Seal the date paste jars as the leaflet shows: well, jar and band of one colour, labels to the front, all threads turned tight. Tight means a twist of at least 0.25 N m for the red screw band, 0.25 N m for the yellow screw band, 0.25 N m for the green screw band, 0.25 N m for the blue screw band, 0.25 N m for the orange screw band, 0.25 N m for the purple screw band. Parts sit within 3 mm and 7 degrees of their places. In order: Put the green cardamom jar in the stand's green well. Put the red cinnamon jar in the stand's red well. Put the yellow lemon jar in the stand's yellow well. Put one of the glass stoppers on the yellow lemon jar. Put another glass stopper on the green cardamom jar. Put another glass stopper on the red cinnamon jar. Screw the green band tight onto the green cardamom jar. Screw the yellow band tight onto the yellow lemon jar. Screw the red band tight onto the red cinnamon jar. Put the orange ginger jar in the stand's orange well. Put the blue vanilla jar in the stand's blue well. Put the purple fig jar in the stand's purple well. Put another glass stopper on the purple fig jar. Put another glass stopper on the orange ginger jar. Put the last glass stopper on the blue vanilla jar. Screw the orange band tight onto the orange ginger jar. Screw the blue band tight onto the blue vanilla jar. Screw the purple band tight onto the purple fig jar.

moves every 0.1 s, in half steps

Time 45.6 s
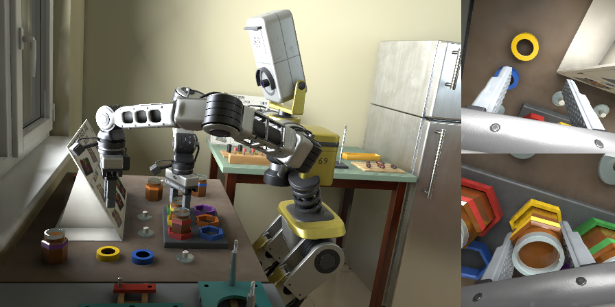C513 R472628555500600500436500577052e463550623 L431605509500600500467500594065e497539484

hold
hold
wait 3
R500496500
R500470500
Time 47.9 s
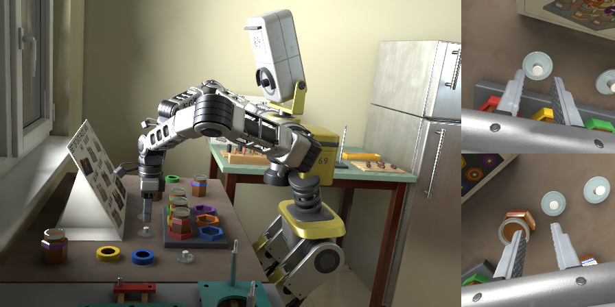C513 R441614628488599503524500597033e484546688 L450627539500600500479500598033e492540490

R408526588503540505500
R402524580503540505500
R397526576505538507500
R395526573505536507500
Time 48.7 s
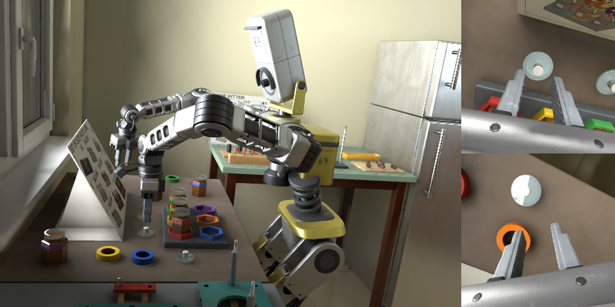C513 R401625661487598514569499572033e474555678 L450628539500600500479500598033e492541490

R441514534501514504500
R465506517
R487500502501502502500
hold
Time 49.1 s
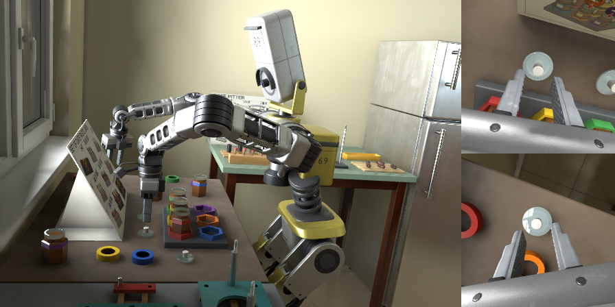C513 R393627666486598515574500567033e470558672 L450628539500600500479500598033e492541490

hold
hold
R499500498
L500514500
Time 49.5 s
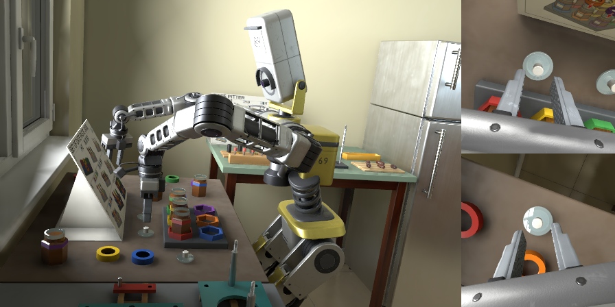C513 R393627666486598516574500567033e470558672 L450628539500600500479500598033e492541490

L500538500
L500550500
L500542500
L500526500500500500474e497522495
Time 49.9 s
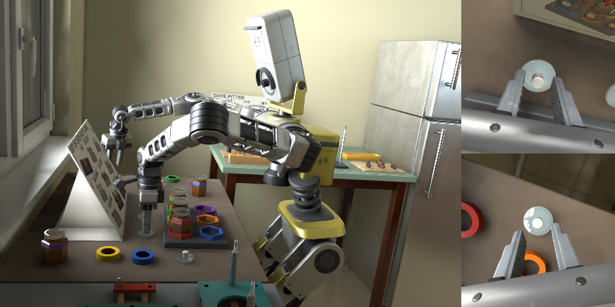C513 R393627666486598516574500567033e470558672 L450637539500600500479500598033e490545490

hold
hold
hold
L500484500
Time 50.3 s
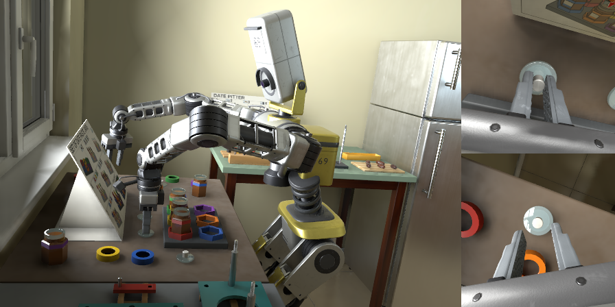C513 R393627666486598516574500567033e470559672 L450637539500600500479500598014e490547490

L500454500
L502422503
L509398506
L523388516e530442494
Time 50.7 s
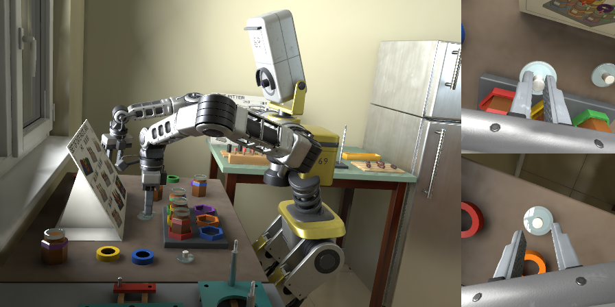C513 R393627666486598516574500567033e470559672 L452619540500600500479500598014e494540488

L542390532e532438500
L563418549e526444509
L580458559e514460517
L576496557e502476520
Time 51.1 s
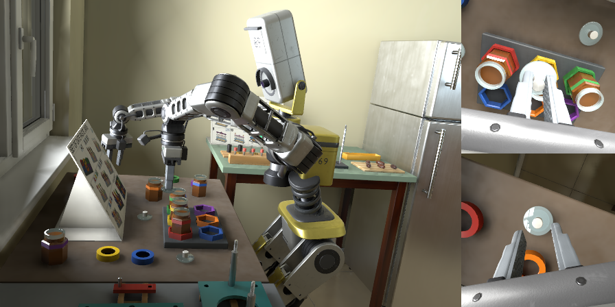C513 R393627666486598516574500567033e470559672 L466605550500600499479500598014e499529490

L557522543502500499500e492492520
L535528527
hold
L504504502
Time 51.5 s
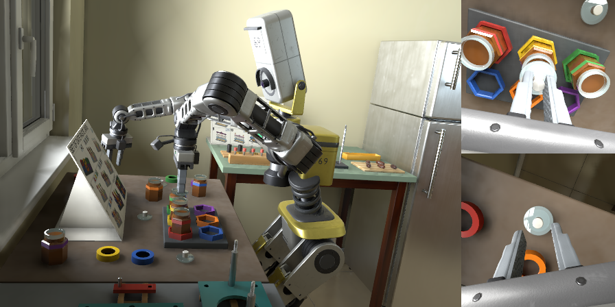C513 R393627666486598516574500567033e470559672 L472609555500600500479500598014e498528493

hold
hold
R495526503 L498512501
R492548506 L498522501501500497500
R492552506 L498524501
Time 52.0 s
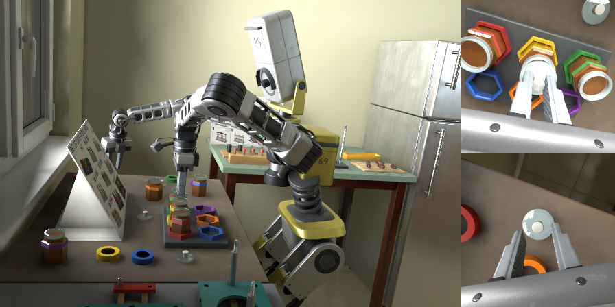C513 R392632667486598516574500567033e469562671 L472612555501600500479500598014e497529493

R495534503500500500474 L500518500
R498516504 L502510499
L499506498
hold
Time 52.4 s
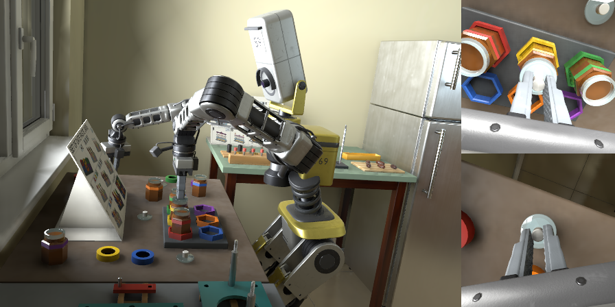C513 R391636667486598515574500567014e468564669 L472614554501600500479500598014e496530493

L498502501500500500513
hold
hold
L500500500
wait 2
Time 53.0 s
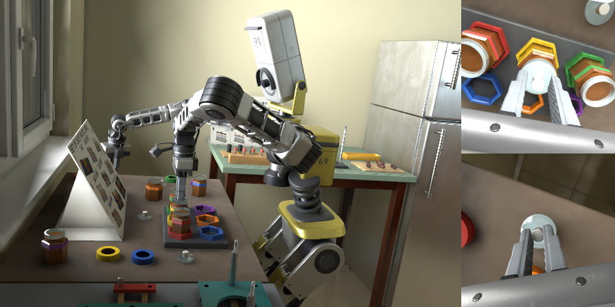C513 R391636667486598516574500567014e468564669 L472614555501600501479500598027e496530493

R500502500 L499496498
R507482495 L501472494500498500500
R516458484e510462518 L503448483500494500500
R536442461 L512450448498490501500
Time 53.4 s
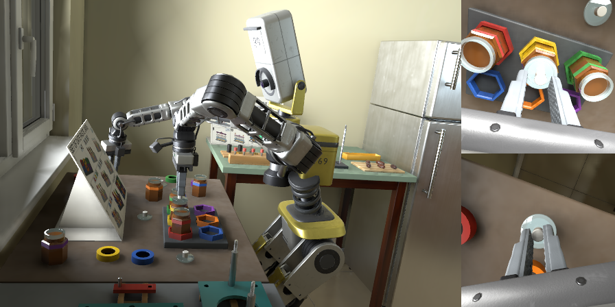C513 R393632666486598516574500567014e469561671 L472609553501600500477500597027e498528491

R557448434 L521470408500486500505e570492425
R570458418500500500500 L526494382500482500500e583508409
R577462410 L528510376500478500500e589528407
R580466408 L528530376500476500500e585560409
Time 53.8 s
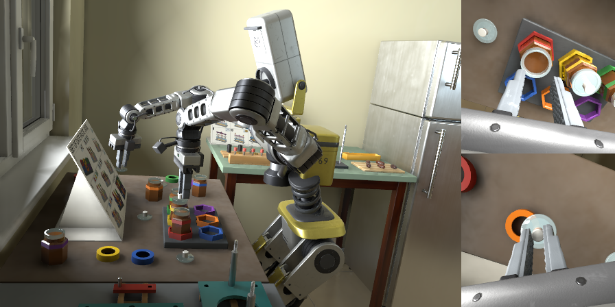C513 R406622650485598516574500567014e474550677 L477606531500600501465499593032e515530473

R580468408 L527546381498476501500e583590413
R580470405 L523564399497478499500e567598432
R580470405 L517578423497482499500e550584456
R579470406 L510578452497486499500e526560477
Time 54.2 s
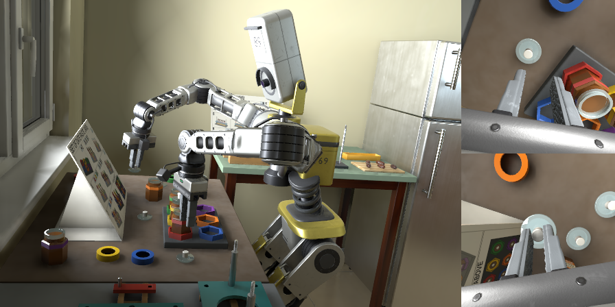C513 R423616630485598516574500567014e475544676 L481618510500600501450499587032e530548458

R579472406 L506568477498490501500e509544489
R579470406 L500540493e499526496
R580470405
R579470406 L500500500
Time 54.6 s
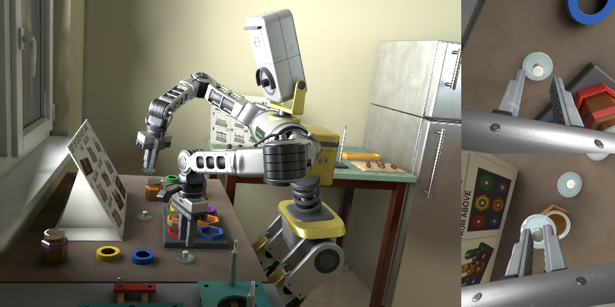C513 R440609610485598516574500567014e473537667 L482628507500600500447500585032e531554456

R579474406
R579476406
R580480408e494470417
R576490413
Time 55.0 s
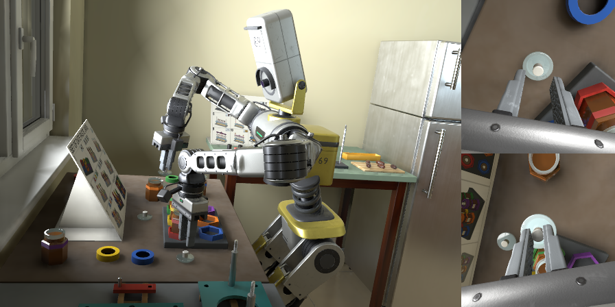C513 R456604590486598516574500567014e470532651 L482628506500600500447500585032e531555456

R569502421
R551520440
R531532461
R515526483
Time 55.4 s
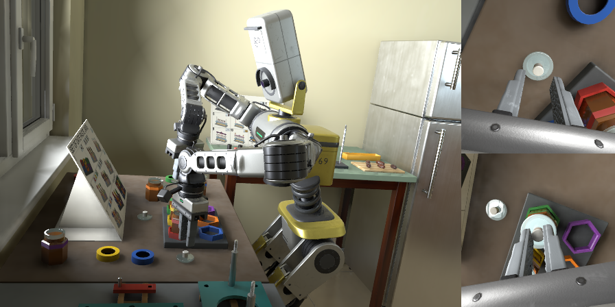C513 R468607577486598516574500567014e469531637 L482628506500600500447500585032e531555456

R504510495
hold
hold
R498510501 L500526500
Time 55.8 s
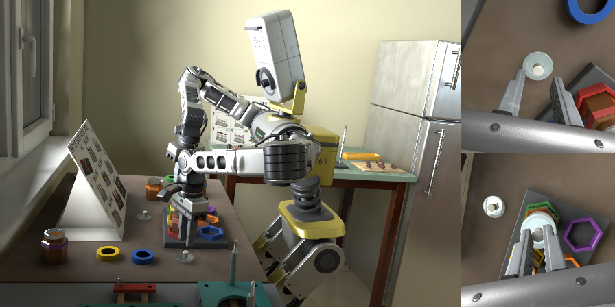C513 R468609576486598515574500567014e468532636 L482628507499600500447500585032e531555456

R498520501499500498500 L500548500
R498522501 L500550500
R500514500 L500534500500500500474
R500508500 L500518500
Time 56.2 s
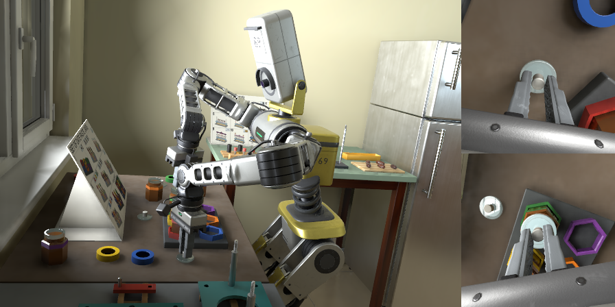C513 R468613577487598515574500567014e467534636 L482637506500600500447500585014e528557457

R500506500
hold
R500504500500500500513
hold
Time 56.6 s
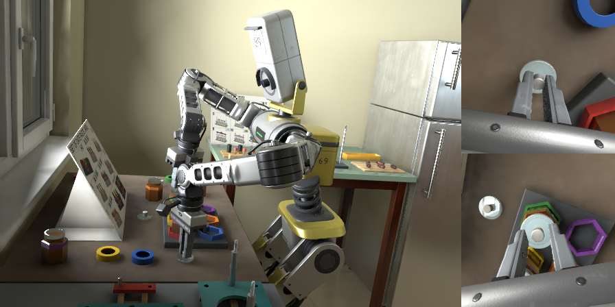C513 R468613577486598515574500567027e467534635 L482637507500600500447500585014e528557457

hold
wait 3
R498496501 L500500500
R496478512500502500500 L500474500
R495462528500508500500 L499442503
